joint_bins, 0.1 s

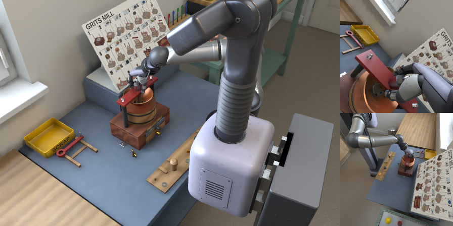R joints 93 85 80 110 -118 -54 46, 495 -342 975, 1 2 -100, 98 -18 0, 34, tips 12 16 105, 20 63 106, 5 63 105, -9 36 47. Torso joints 818. Base. Camera -55 506 1795, 32 -65 -69, -90 -44 -1

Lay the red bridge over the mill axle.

128 128 128 128 128 128 128 111 128 124 128 128 131 128 128 131 128 128 128 128 128 128 128 128
